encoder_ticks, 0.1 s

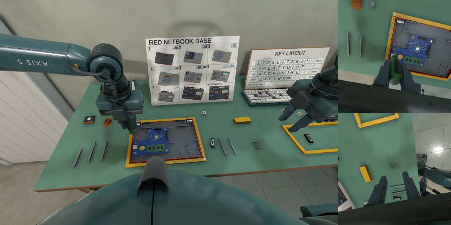R joints 83 91 -75 124 -86 96 -57, 325 -393 975, 0 0 -100, -100 0 0, 34. L joints 110 33 -109 117 -79 76 79, 376 99 954, 1 1 -100, -2 -100 -1, 22. Torso joints 371. Base. Head -5 48. Camera 108 -7 1297, 67 -6 -74, -9 -100 0
2989,3085,1193,3460,1072,3140,1399,34,3302,2422,805,3384,1152,2909,2947,22,371,0,0,2048,1992,2594

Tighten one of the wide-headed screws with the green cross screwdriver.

2989,3085,1193,3459,1072,3140,1399,34,3279,2430,826,3382,1142,2926,2661,0,371,0,0,2048,1993,2593
